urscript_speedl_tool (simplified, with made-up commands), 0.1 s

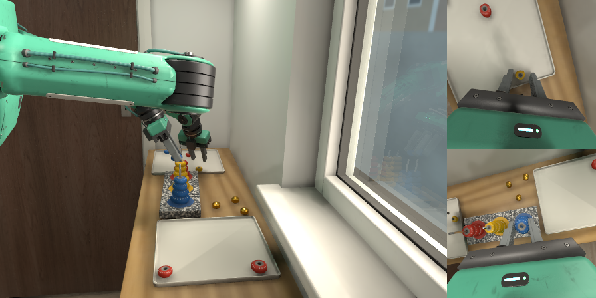R -127 340 1008, 49 87 5, 10 0 -100, 30. L -84 456 1331, 15 91 40, 94 -1 -33, 37. Base. Camera 516, 1 30 95, 100 -2 0

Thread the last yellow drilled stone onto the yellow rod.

right: speedl(in_tool([0.008, 0.000, 0.036, 0.00, 0.00, 0.00]), a=5)
right: rq_move(208)
left: speedl(in_tool([-0.023, -0.002, 0.052, 0.00, 0.00, 0.00]), a=5)
left: rq_move(169)
set_base([0.000, 0.000, 0.00])
